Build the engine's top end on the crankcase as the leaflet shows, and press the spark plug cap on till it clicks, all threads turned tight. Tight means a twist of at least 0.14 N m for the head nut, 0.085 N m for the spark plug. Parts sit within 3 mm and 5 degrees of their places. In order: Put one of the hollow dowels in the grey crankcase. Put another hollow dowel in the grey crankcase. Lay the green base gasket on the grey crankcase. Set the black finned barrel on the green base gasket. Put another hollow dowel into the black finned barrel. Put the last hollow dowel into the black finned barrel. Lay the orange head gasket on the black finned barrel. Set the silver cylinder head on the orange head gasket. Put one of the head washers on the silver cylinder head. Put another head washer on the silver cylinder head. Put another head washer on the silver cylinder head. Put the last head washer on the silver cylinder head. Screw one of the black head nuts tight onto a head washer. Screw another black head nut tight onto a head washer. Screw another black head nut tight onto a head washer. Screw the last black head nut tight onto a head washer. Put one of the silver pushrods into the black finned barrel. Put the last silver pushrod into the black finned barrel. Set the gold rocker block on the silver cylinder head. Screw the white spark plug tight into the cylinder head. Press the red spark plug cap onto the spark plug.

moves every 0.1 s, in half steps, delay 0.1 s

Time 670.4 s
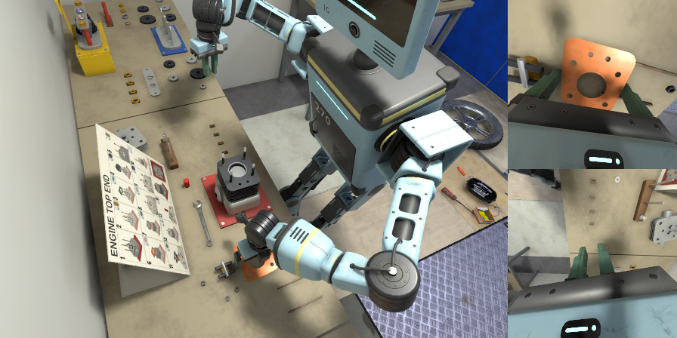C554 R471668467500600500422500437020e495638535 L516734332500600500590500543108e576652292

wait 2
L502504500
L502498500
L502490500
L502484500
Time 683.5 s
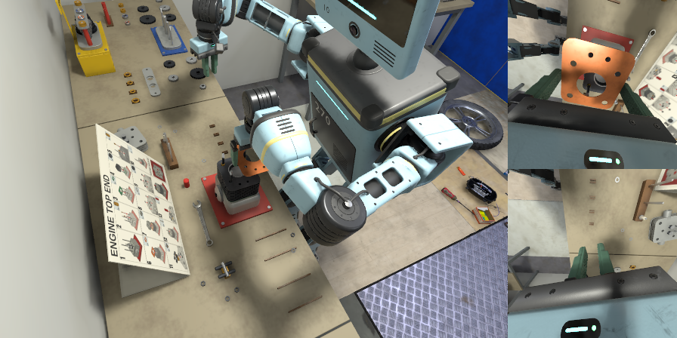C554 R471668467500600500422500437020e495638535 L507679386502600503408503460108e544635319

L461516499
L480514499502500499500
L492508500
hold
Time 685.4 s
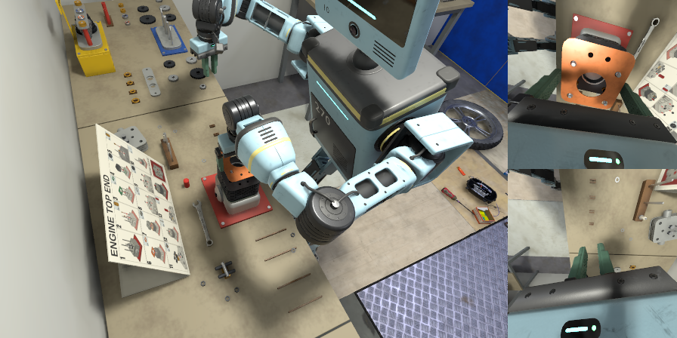C554 R471668467500600500422500437020e495638535 L500686386503600506408505460108e543639320

L500530500497500505500
L500538500499500506500
L498534500499500506500
L498522500
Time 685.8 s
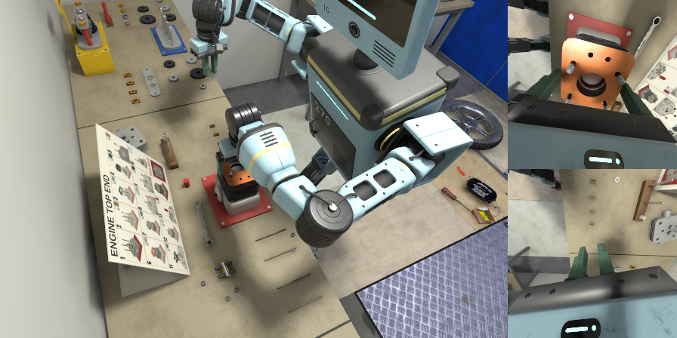C554 R471668467500600500422500437020e495638535 L500693386499600504408501460108e543642320

L500510500
hold
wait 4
L502500500
L502502500
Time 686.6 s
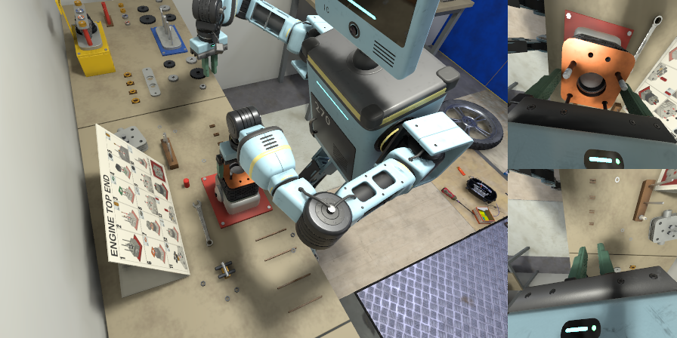C554 R471668467500600500422500437020e495638535 L500694386498600504408500460108e543643320

L500506500
L500510500
L500510500
L500510500
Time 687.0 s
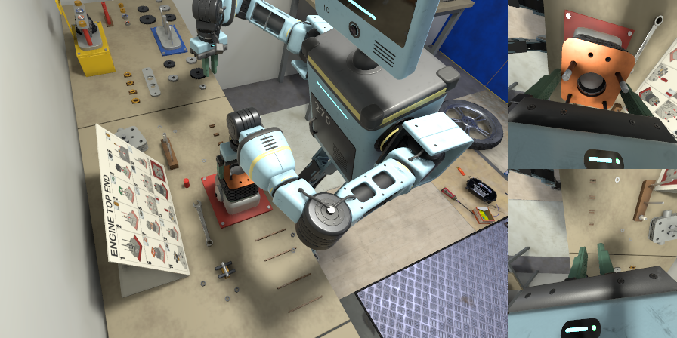C554 R471668467500600500422500437020e495638535 L500696386499600504408500460108e543644319

L500510500
L500500500500500500500
hold
hold
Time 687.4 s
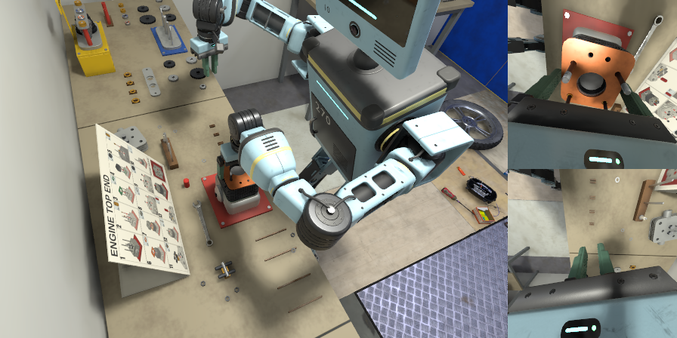C554 R471668467500600500422500437020e495638535 L500696386498600504408499460108e543644319

hold
hold
hold
L500500500500500500510
hold
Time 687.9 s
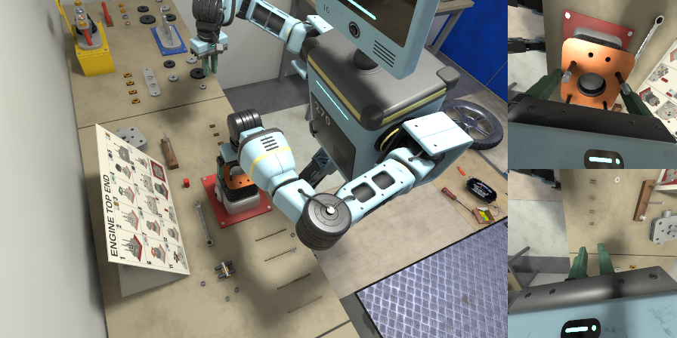C554 R471668467500600500422500437020e495638535 L500696386498600504408499460108e543644319

hold
hold
L500492500
L500484500
L500486500
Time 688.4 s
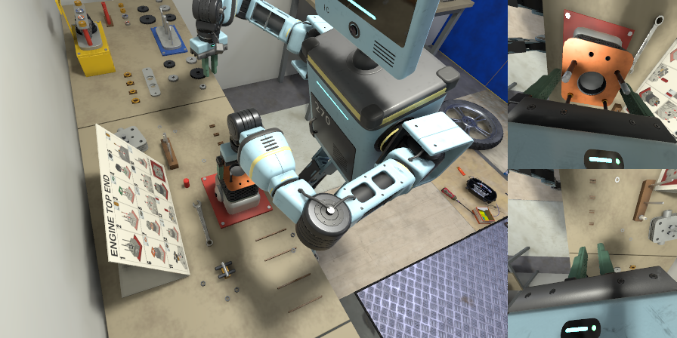C554 R471668467500600500422500437020e495638535 L500695386498600504408499460110e543643319

hold
hold
L500500500500502500495
hold
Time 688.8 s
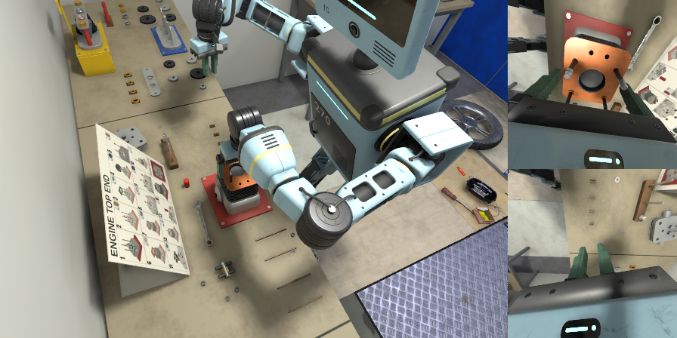C554 R471668467500600500422500437020e495638535 L500694386498600504408499460110e543643319

hold
L500500500500498500495
hold
L500500500500500500495
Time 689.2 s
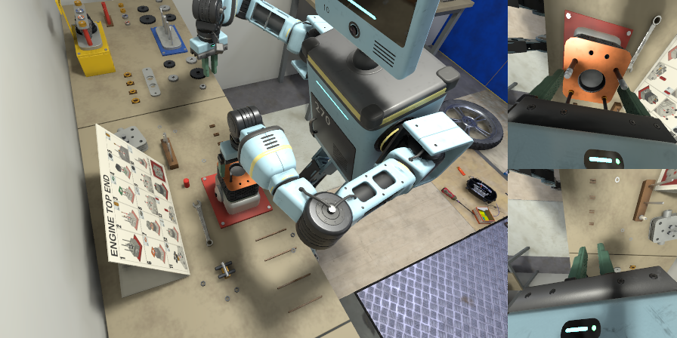C554 R471668467500600500422500437020e495638535 L500694386498600504408499460100e543643319

hold
L500500500500500500495
hold
L500500500500500500495
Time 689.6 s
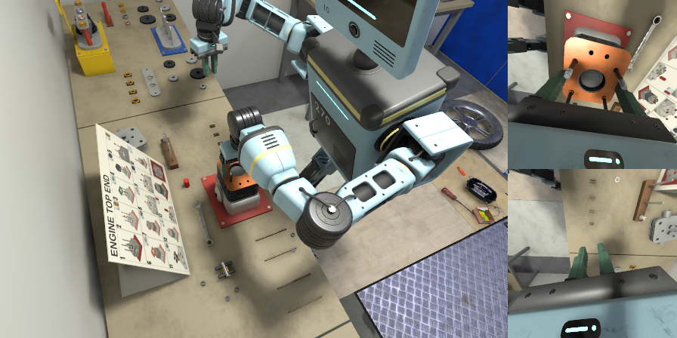C554 R471668467500600500422500437020e495638535 L500694386498600504408499460090e543643319

hold
L500500500500500500495
hold
L500500500500500500495
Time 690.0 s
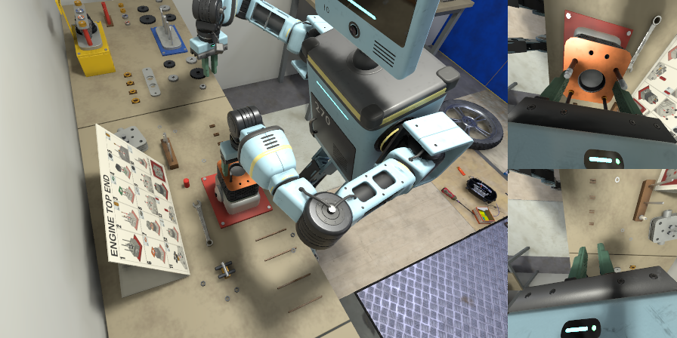C554 R471668467500600500422500437020e495638535 L500694386498600504408499460080e543643319

hold
L500500500500500500495
hold
hold
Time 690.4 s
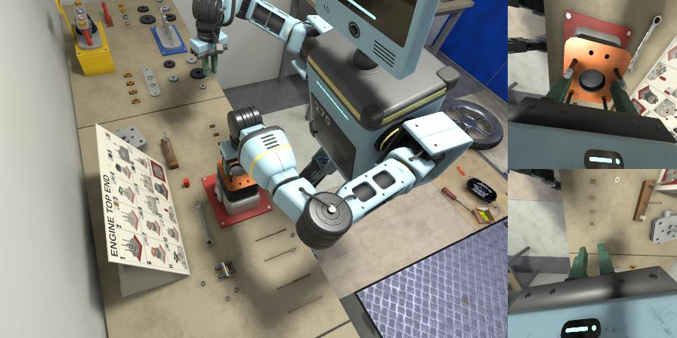C554 R471668467500600500422500437020e495638535 L500694386498600504408499460070e543643319

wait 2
L500502500
L500508500
L500512500
L500512500
L500510500
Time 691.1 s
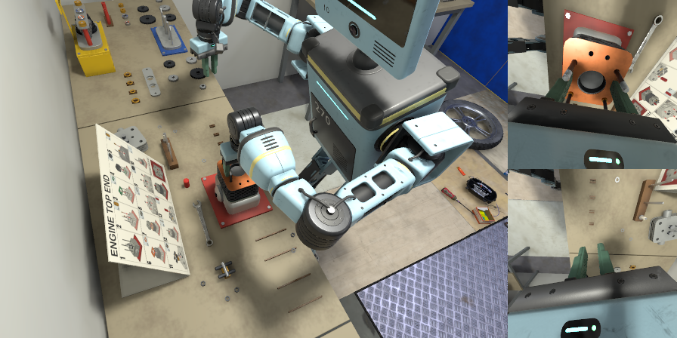C554 R471668467500600500422500437020e495638535 L500696386498600504408499460070e543644319

L500500500
hold
hold
hold
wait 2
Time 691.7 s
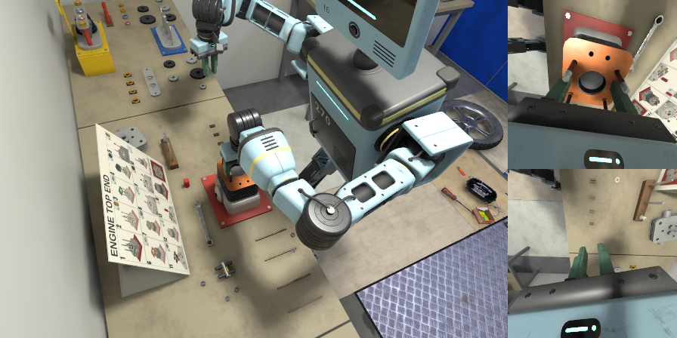C554 R471668467500600500422500437020e495638535 L500696386498600504408499460070e543644319

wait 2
L500502502
L498502500
L498504500
L499504498
L499504496
L501502496
L503502497
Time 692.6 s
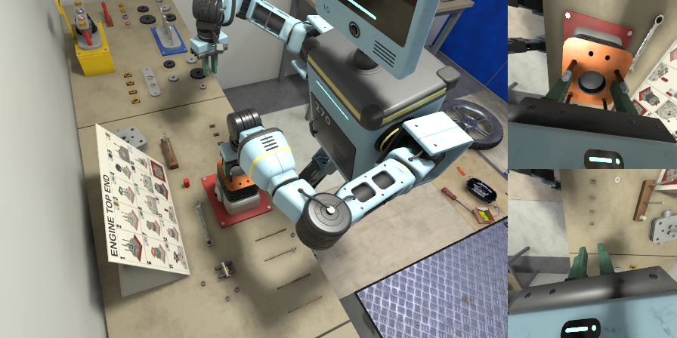C554 R471668467500600500422500437020e495638535 L500696386498600504408500460070e543644319

hold
L502502500
L501502502
L501502504
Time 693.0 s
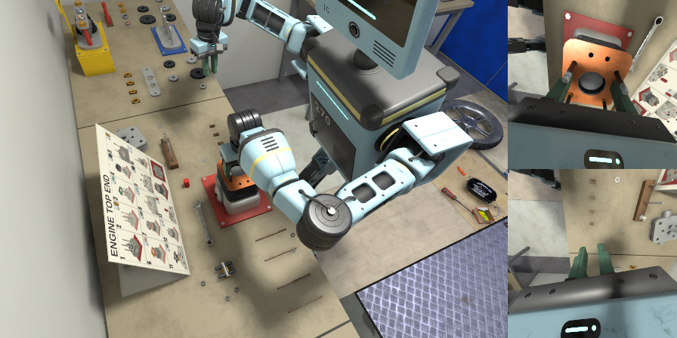C554 R471668467500600500422500437020e495638535 L500696386498600504408500460070e543644319

L499502504
L497502503
L498502501500500500500
L499502498
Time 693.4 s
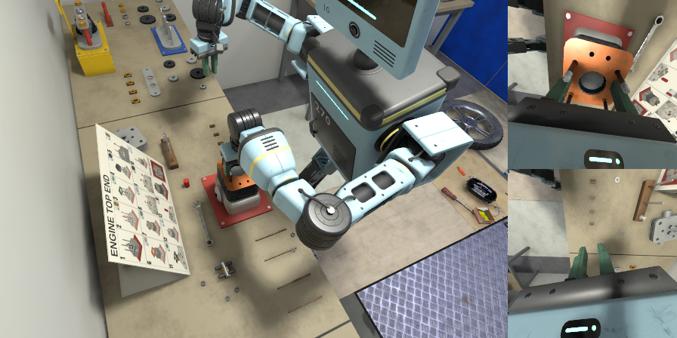C554 R471668467500600500422500437020e495638535 L500696386498600504408500460070e543644320

hold
L500502498
hold
hold
L500482500
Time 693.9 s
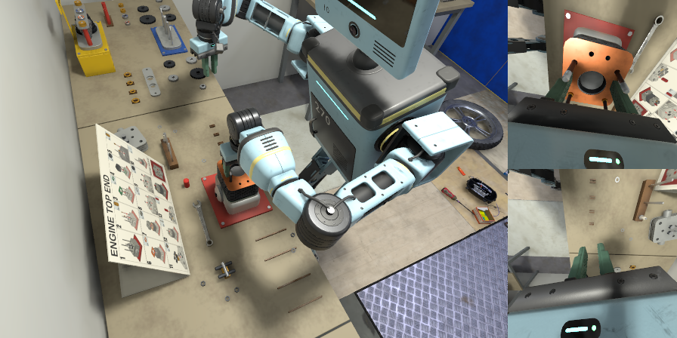C554 R471668467500600500422500437020e495638535 L500696386498600504408500460070e543644319

L500462500
L500442500
L500434500
L500440498
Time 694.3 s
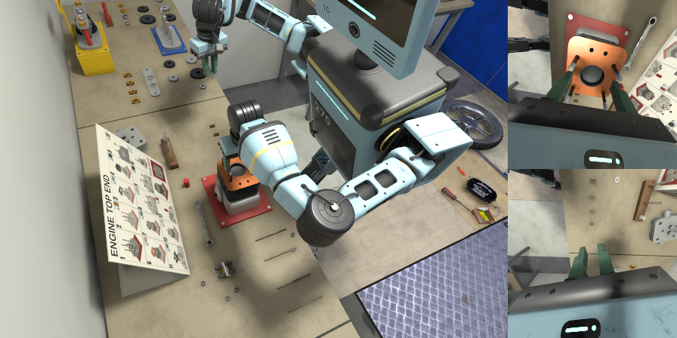C554 R471668467500600500422500437020e495638535 L500685386498600504408499460070e543638320

L504456491
L517470465499500498500
L532476438
L549480407498500500500
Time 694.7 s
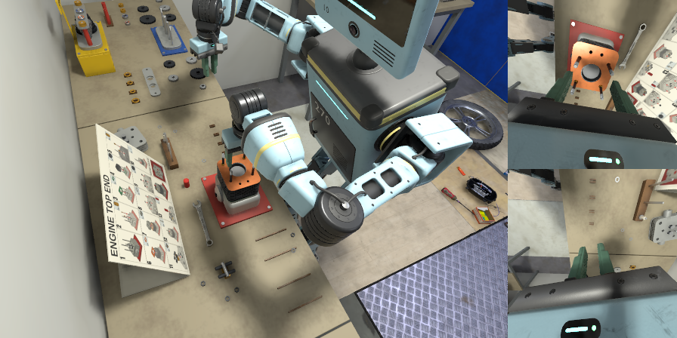C554 R471668467500600500422500437020e495638535 L504677379499600503408500460070e547635315

L560480387496500499500
L563482375e598496417
L563482377e607498425
L565482376499500498500e611502434
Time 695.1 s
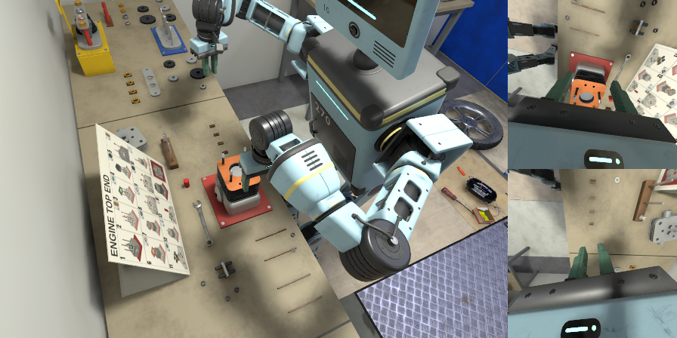C554 R471668467500600500422500437020e495638535 L517673354499600502408499460070e568635297

L565484378497500497500e612506445
L562488379e612510455
L559484385
L551490401
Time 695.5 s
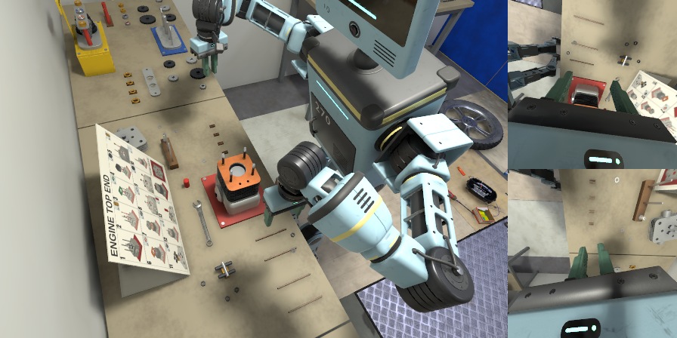C554 R471668467500600500422500437020e495638535 L530670329500600501408500460070e592637287

L542490422
L527494447
L517496465
L508498483498500500500
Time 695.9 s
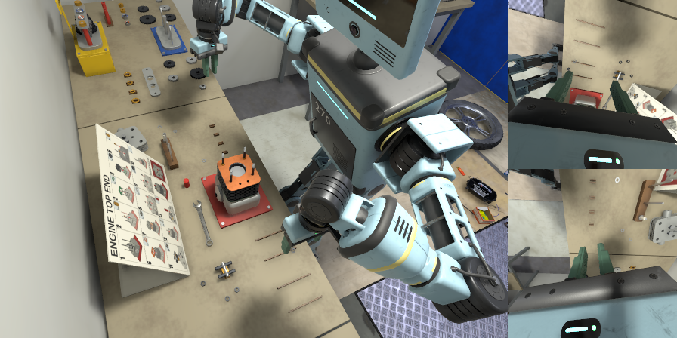C554 R471668467500600500422500437020e495638535 L537668316500600501408500460070e603638285

hold
L500500500
hold
B501500500
B509500500
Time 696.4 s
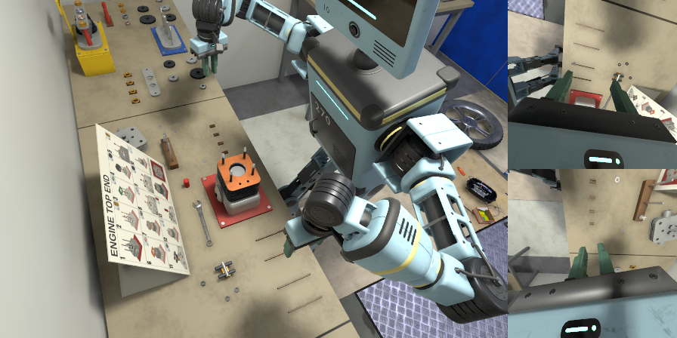C554 R471668467500600500422500437020e495638535 L538668315500600500408500460070e604638285

B524500500
B539500501
B550501501
L491504496 B554501501
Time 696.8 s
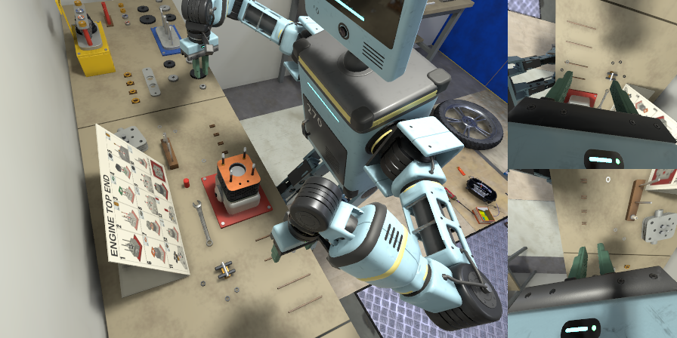C554 R461668462499600500422499437020e487638532 L528668311499600500408499460070e596638282

B549500501
B538500501
B523500501
hold
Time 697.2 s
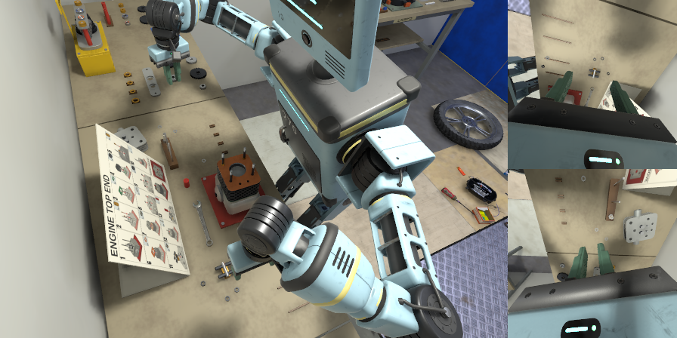C554 R441668453500600500422500437020e466638522 L508669302500600500408500460070e575638272

hold
hold
hold
hold
